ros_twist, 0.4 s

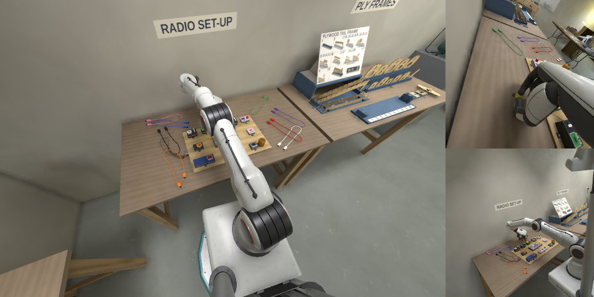R 799 -13 17, 15 -7 -99, -40 -92 1, 0, tips 25 51 154, 26 81 157, 9 62 93, -14 58 83, -30 58 75. Base. Camera 14 139 714, 57 -15 -81, -25 -97 0

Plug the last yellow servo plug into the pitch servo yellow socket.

twist: {linear: {x: 0.001, y: 0.001, z: 0.065}, angular: {x: 0.00, y: 0.00, z: 0.00}}
gripper: {position: 0.000}
thumb: {thumb_x: -0.001, thumb_y: -0.002, thumb_z: 0.001}
index: {index_x: -0.001, index_y: 0.003, index_z: 0.001}
middle: {middle_x: 0.000, middle_y: 0.004, middle_z: -0.003}
ring: {ring_x: -0.001, ring_y: 0.002, ring_z: -0.001}
little: {little_x: 0.000, little_y: 0.000, little_z: 0.000}
cmd_vel: {linear: {x: 0.000, y: 0.000}, angular: {z: 0.000}}
